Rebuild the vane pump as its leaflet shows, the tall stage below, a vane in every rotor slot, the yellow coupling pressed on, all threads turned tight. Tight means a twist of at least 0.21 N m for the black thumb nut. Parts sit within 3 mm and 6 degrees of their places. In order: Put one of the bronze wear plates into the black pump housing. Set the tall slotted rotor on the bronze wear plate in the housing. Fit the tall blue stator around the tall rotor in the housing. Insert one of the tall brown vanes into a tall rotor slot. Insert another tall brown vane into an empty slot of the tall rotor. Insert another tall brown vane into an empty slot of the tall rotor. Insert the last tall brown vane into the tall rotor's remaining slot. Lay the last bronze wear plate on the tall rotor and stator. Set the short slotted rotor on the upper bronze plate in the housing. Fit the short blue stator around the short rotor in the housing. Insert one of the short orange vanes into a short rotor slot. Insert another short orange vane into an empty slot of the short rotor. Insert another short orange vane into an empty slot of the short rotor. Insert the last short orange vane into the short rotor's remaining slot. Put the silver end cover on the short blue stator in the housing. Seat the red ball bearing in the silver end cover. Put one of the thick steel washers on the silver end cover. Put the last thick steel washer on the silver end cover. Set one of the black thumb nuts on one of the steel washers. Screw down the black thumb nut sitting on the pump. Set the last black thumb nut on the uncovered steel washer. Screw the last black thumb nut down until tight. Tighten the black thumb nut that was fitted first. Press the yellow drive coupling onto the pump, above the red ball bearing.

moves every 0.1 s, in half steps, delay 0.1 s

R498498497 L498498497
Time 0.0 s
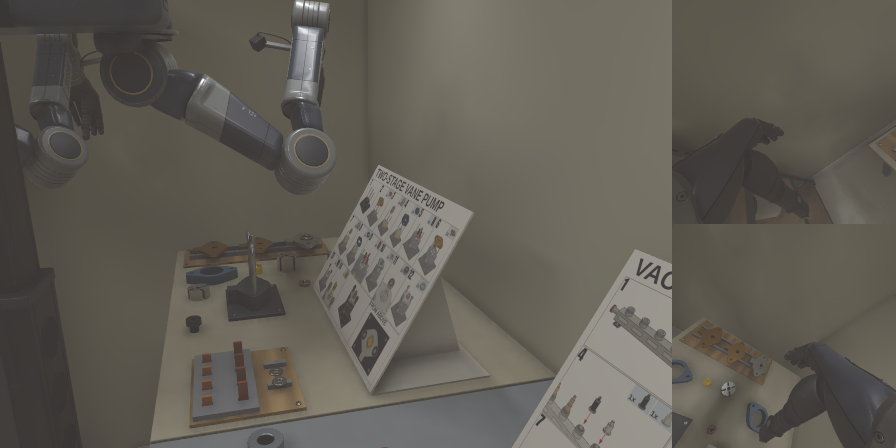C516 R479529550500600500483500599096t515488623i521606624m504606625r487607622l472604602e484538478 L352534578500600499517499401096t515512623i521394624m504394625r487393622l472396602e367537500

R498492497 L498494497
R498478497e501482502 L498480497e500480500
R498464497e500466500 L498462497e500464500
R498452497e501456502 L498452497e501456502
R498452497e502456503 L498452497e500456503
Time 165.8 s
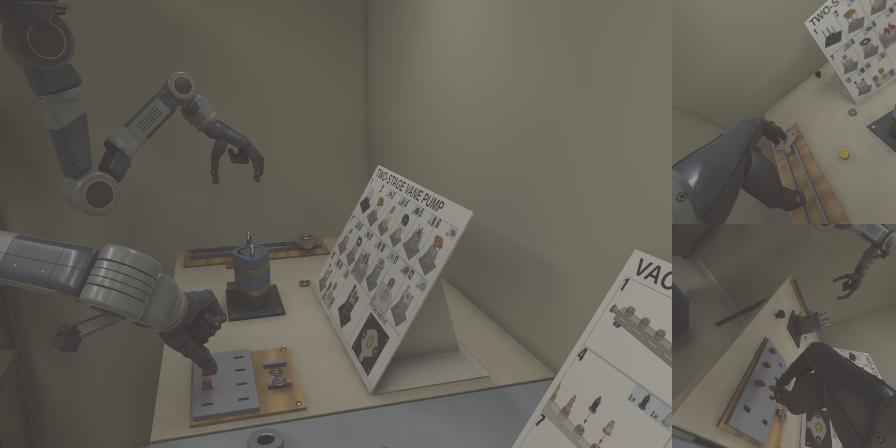C516 R450599427541589520478488597000t514536625i517551625m506544566r490540559l479540553e371559419 L438561569500600500403500478080t515501624i524405625m506405625r490459566l479461560e369559526

R495466599511498494500t503511497i501496498r499502499l500501499
R495466599511500494500t503512496i501495497m500501498
R497464598512500493500t503513496i501494497r500501499l500501499
R497464598511498492500t503514495i501493496r500501498e485496497
R495466599510498493500t503513496m500500499
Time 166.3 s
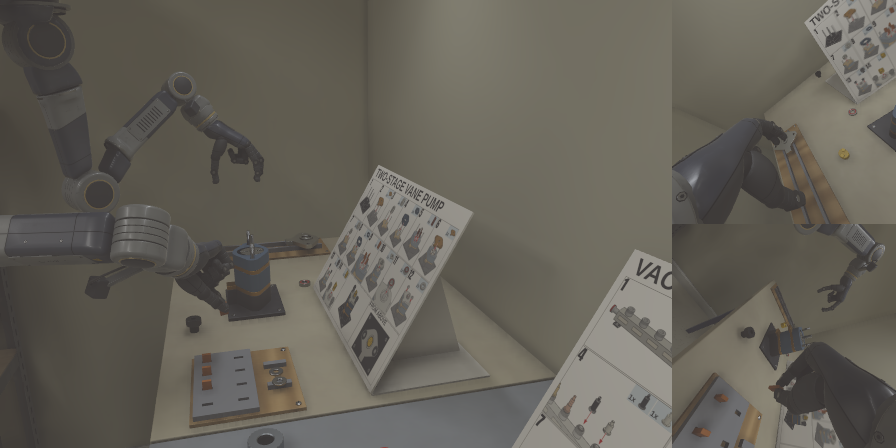C516 R450589455546584529476480595000t514537624i517551625m506545564r490542557l478542552e362557418 L438561570500600500403500478080t515501624i524405625m506405625r490459566l479461560e369559526

R497466598511500494500t503513496l500500499
R497464598512498493500t503511497i502490496
R497464598512498493500
R497466598511500494500
R497468598510500493500
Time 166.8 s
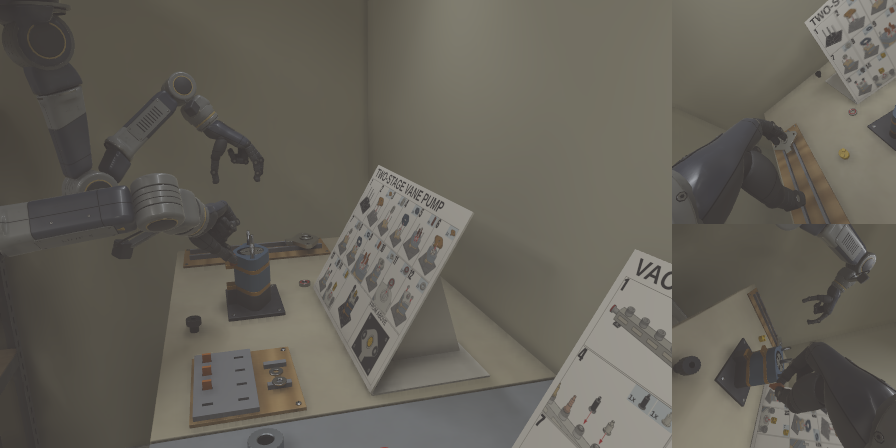C516 R449579484550578537474473592000t514540624i517554626m506545563r490543556l478542551e363558415 L438561570500600500403500478080t515501624i524405625m506405625r490459566l479461560e369559526

R497472595511498492500
R498482587511498494500
R500512556506500495500
R499538521
R498530504
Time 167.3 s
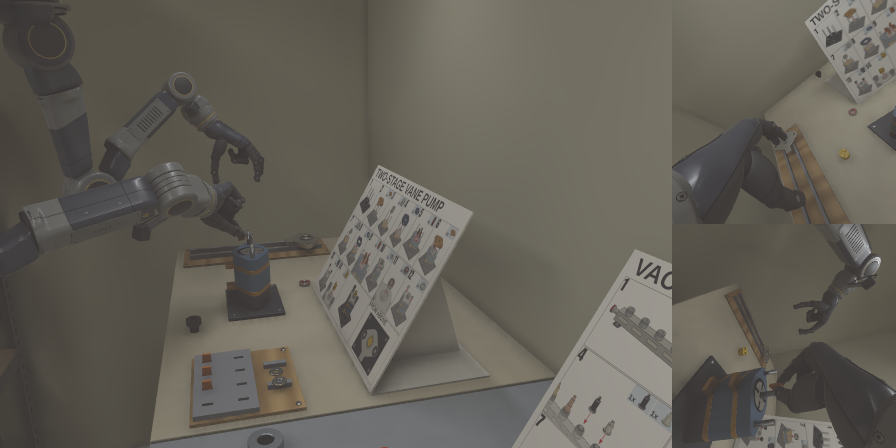C516 R449576506553573543472467590000t514540624i517554626m506545563r490543556l478542551e374560412 L438561570500600500403500478080t515501624i524405625m506405625r490459566l479461560e369559526

R499510498502500499500t502505498i501491497
Rt502502499i500494498m500500501r500500501l501500501
R500500497m500499502r500500502l501499502
Rt502504499i501495498m500499503
Rr500499502l500499502
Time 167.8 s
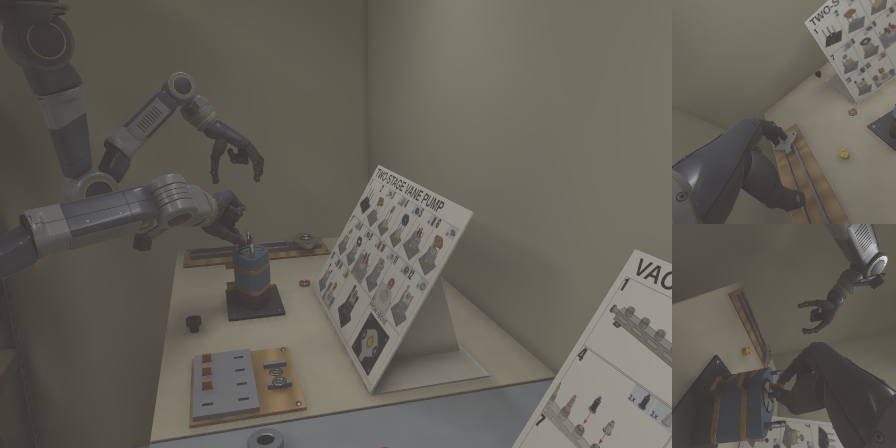C516 R449579506553573544472467590000t514538624i516554625m506544564r490542557l479541552e374560412 L438561570500600500403500478080t515501624i524405625m506405625r490459566l479461560e369559526

hold
hold
R499504498
R500510497
R500510497
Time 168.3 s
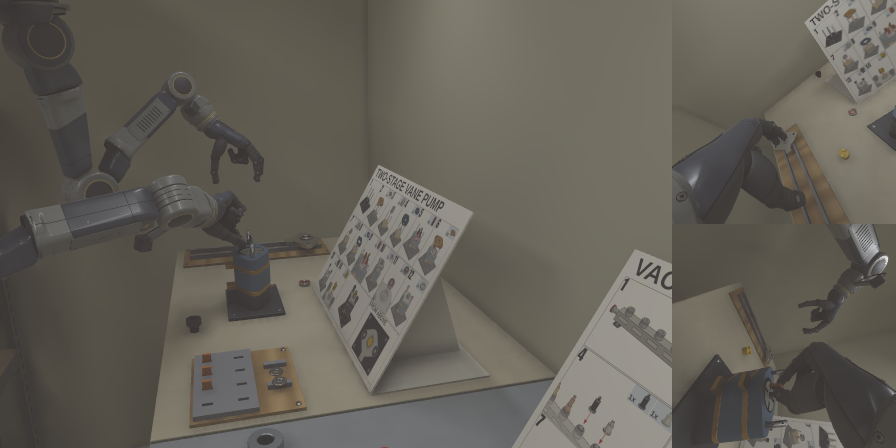C516 R449580506553573544471467590000t514538624i517554625m506544566r490541559l478541554e374560412 L438561570500600500403500478080t515501624i524405625m506405625r490459566l479461560e369559526

R498508497499500498500
R496504498488502497500
R496500501476506495500
R496498501474508492500
R497498500475506494500
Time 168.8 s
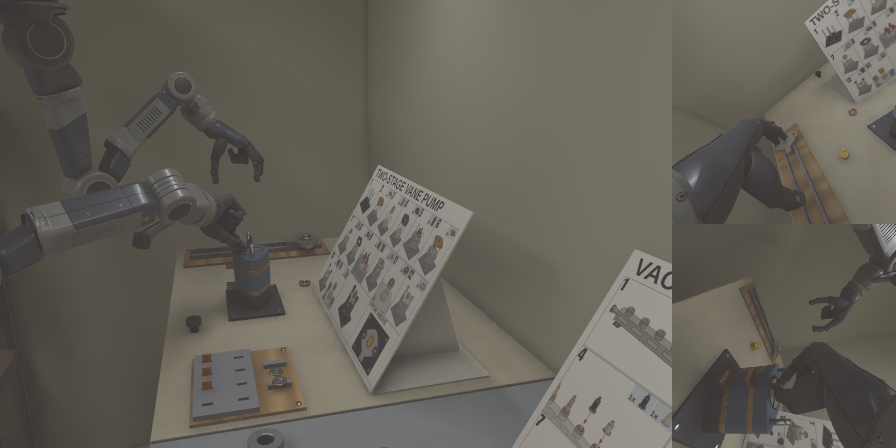C516 R449582506556576533473479594000t515538624i517554625m506544566r490541559l478541554e375560411 L438561570500600500403500478080t515501624i524405625m506405625r490459566l479461560e369559526

R500498500482504499500
R501500502487504503500
R500502503486502505500
R499502506484502509500
R500500503490502507500
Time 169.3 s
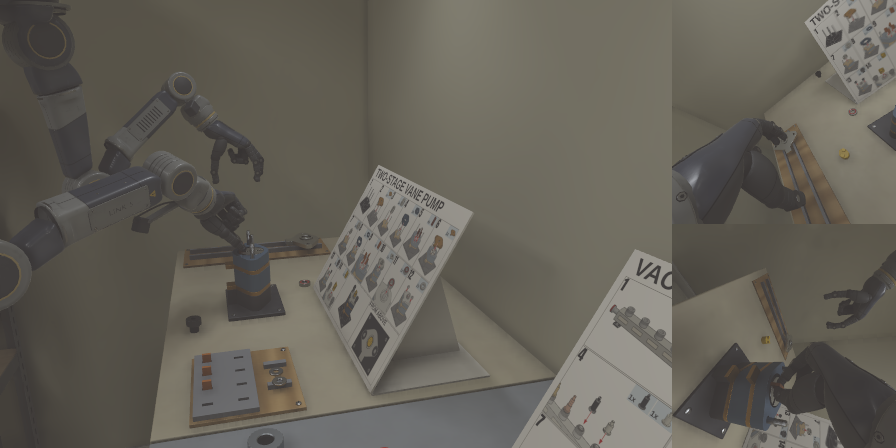C516 R449582506556581518477494597000t515538624i517554625m506544566r490541559l478541554e384560412 L438561570500600500403500478080t515501624i524405625m506405625r490459566l479461560e369559526

hold
hold
R499498498500500500500t499505499m500500501
hold
hold
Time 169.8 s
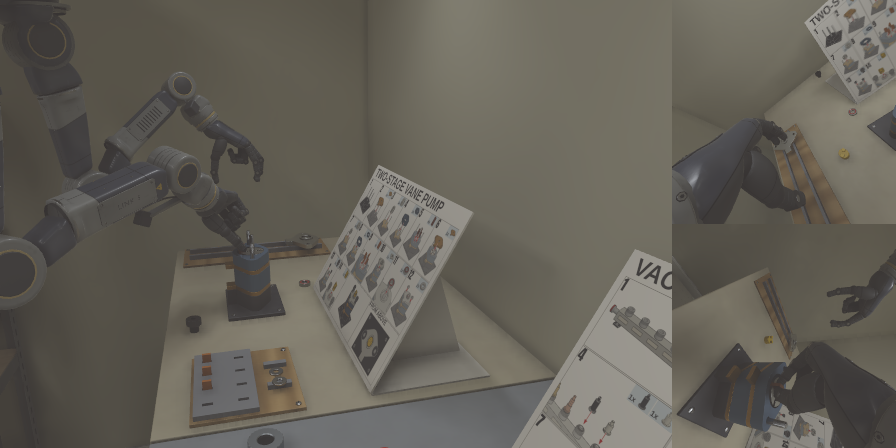C516 R449582506554583515478497597000t515538624i517554625m506544567r490541559l478541554e388560413 L438561570500600500403500478080t515501624i524405625m506405625r490459566l479461560e369559526

R504500499504498509500
R507500500508498517500
R504500499
Rt501503499i500496499
Rt500501500i500499500
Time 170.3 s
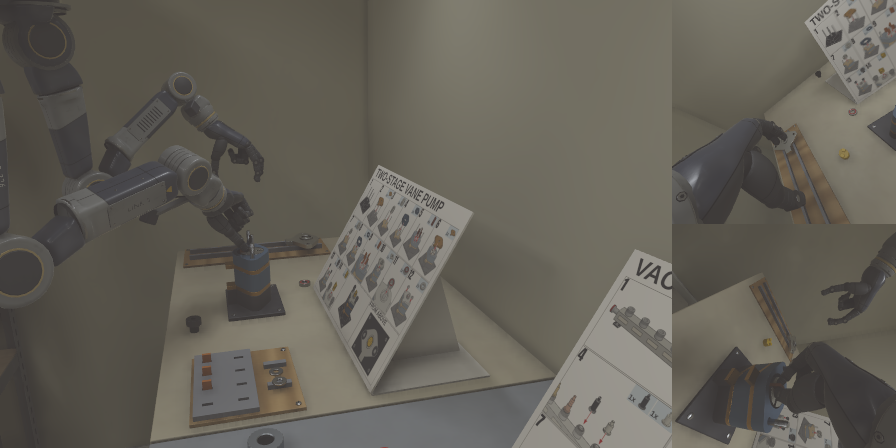C516 R450583507548586519477492597000t514538624i517554625m506544567r490541559l478541554e390560413 L438561570500600500403500478080t515501624i524405625m506405625r490459566l479461560e369559526

R497498500t500499500i500501500
Rt500498500i500502500
Rt500497500i500503500
Rt500497500i500503500
Rm500500502r500500502l500500502
